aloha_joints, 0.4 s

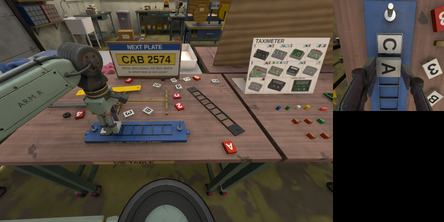R joints -102 111 67 121 -120 -98 -116, 523 206 69, 0 0 -100, 100 1 0, 46. Torso joints 550. Base. Head 0 45. Camera 238 0 422, 71 0 -71, 0 -100 0
[-1.773, 1.932, 1.165, 2.111, -2.090, -1.709, -2.032, 0.38, 0.550, 0.000, 0.000, 0.000, -0.002, 0.783]

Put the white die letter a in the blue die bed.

[-1.769, 1.918, 1.187, 2.126, -2.068, -1.694, -2.037, 0.29, 0.550, 0.000, 0.000, 0.000, -0.003, 0.783]
